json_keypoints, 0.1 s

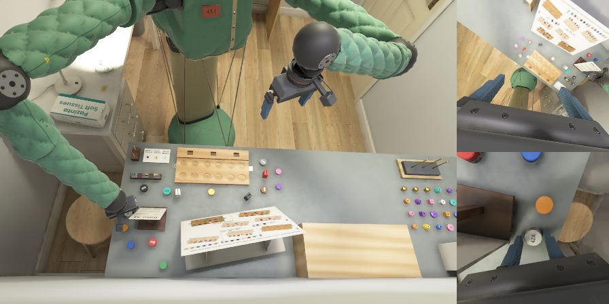R 588 -579 22, 0 1 -100, 0 -100 -1, 42. L 640 -40 585, 0 0 -100, 0 -100 0, 110. Base. Camera 918 -396 1143, -34 26 -90, 41 91 10
{"right": {"points": [587.3, -579.3, 142.0, 587.8, -547.8, 22.2, 587.7, -609.7, 21.9]}, "left": {"points": [640.5, -40.7, 704.5, 640.3, -105.4, 584.4, 640.3, 24.6, 584.7]}, "base": [0.0, 0.0, 0.000]}

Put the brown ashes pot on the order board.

{"right": {"points": [587.5, -578.5, 141.1, 587.9, -555.2, 21.1, 587.8, -602.1, 21.1]}, "left": {"points": [640.6, -41.6, 704.2, 640.5, -106.2, 584.0, 640.5, 23.8, 584.5]}, "base": [0.0, 0.1, 0.000]}
